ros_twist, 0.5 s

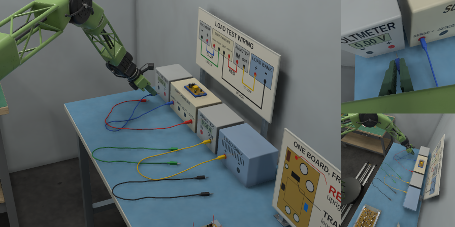R 1187 31 57, 53 -39 -75, -58 -81 0, 10. Base. Camera -373 -924 1015, 75 42 -50, 50 -87 2

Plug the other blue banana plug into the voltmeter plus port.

twist: {linear: {x: 0.021, y: 0.005, z: -0.027}, angular: {x: 0.00, y: 0.00, z: 0.00}}
gripper: {position: 0.000}
cmd_vel: {linear: {x: 0.000, y: 0.000}, angular: {z: 0.000}}
